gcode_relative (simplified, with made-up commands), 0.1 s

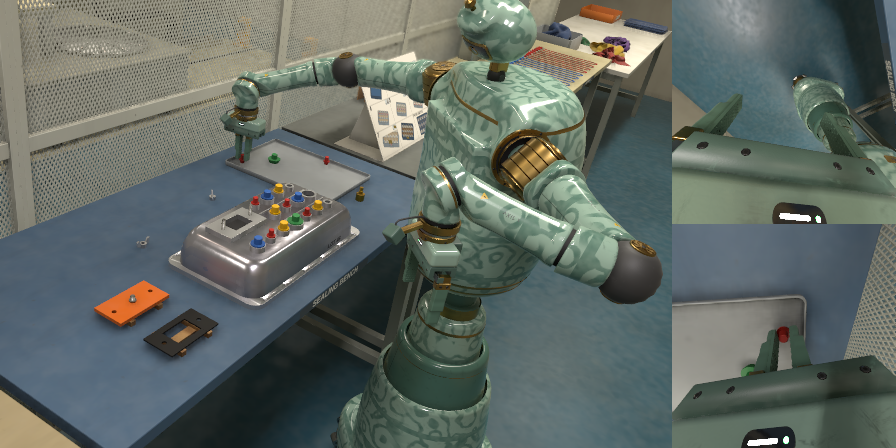R 491 -573 27, -1 0 -100, 83 -56 0, 16. L 294 382 211, 0 0 -100, 0 -100 0, 110. Base. Camera 729 1237 839, -26 -84 -48, -97 21 15

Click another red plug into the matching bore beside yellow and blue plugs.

G4 P0
